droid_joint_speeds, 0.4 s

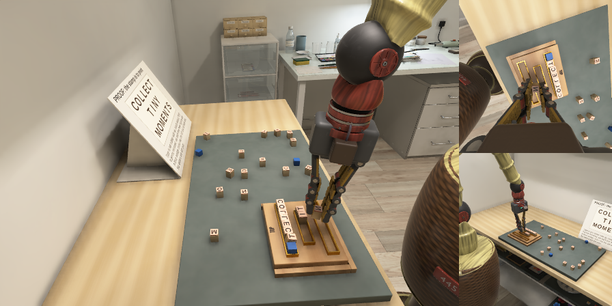R joints 21 -5 38 117 -5 24 -71, 412 -155 102, 9 -7 -99, 80 -58 11, 15. Torso joints 172. Camera 703 157 472, -30 -80 -53, -93 38 -5

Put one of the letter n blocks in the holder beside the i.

[-0.03, -0.02, 0.04, 0.03, 0.09, -0.25, -0.57, 1.00, 0.000]
